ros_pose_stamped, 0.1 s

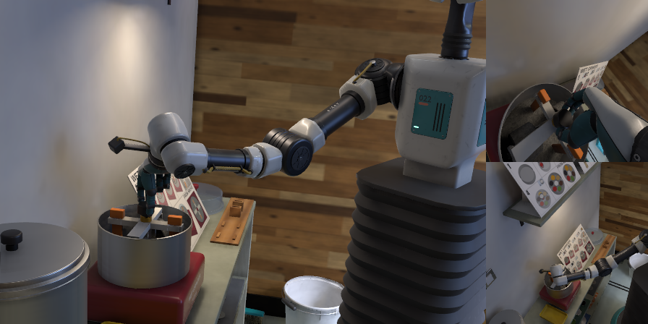R 561 -429 250, 0 0 -100, -46 -89 0, 32, tips 16 23 124, 24 71 125, 6 68 124, -10 42 56, -22 41 51. Base. Camera 1291 478 692, -73 -63 -27, -67 74 8
pose: {position: {x: 0.5607, y: -0.4292, z: 0.2495}, orientation: {x: 0.972, y: -0.234, z: 0.000, w: 0.001}}
gripper: {position: 0.0317}
thumb: {thumb_x: 0.0162, thumb_y: 0.0227, thumb_z: 0.1242}
index: {index_x: 0.0239, index_y: 0.0710, index_z: 0.1253}
middle: {middle_x: 0.0058, middle_y: 0.0678, middle_z: 0.1240}
ring: {ring_x: -0.0101, ring_y: 0.0416, ring_z: 0.0563}
little: {little_x: -0.0217, little_y: 0.0413, little_z: 0.0511}
base: {forward: 0.0000, left: 0.0000, turn_left: 0.000}

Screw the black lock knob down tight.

pose: {position: {x: 0.5599, y: -0.4299, z: 0.2495}, orientation: {x: 0.986, y: -0.164, z: -0.001, w: 0.001}}
gripper: {position: 0.0412}
thumb: {thumb_x: 0.0157, thumb_y: 0.0173, thumb_z: 0.1241}
index: {index_x: 0.0234, index_y: 0.0771, index_z: 0.1253}
middle: {middle_x: 0.0058, middle_y: 0.0748, middle_z: 0.1244}
ring: {ring_x: -0.0101, ring_y: 0.0414, ring_z: 0.0577}
little: {little_x: -0.0215, little_y: 0.0413, little_z: 0.0525}
